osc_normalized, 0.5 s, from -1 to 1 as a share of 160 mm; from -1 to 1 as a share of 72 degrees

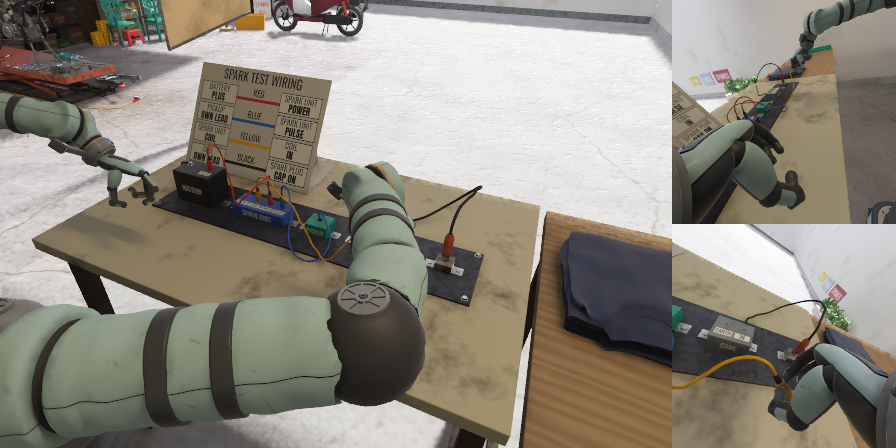R 626 -299 106, 0 20 -98, 95 -30 -6, 1, tips 15 29 89, 16 47 91, 6 38 52. L 421 166 121, -32 -41 -86, -78 62 0, 16, tips 14 -19 91, 14 -60 92, 5 -37 62. Base. Camera 101 -575 572, 66 49 -57, 60 -80 1

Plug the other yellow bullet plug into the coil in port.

[0.348, 0.214, 0.075, 0.262, -0.078, 0.036, 1.00, 0.000, 0.001, 0.006, 0.000, 0.000, 0.000, 0.000, 0.000, 0.000, 0.000, 0.000, 0.000, 0.000, 0.000, 0.000, 0.58, 0.000, 0.000, 0.000, 0.000, 0.000, 0.000, 0.000, 0.000, 0.000, 0.000, 0.000, 0.000]
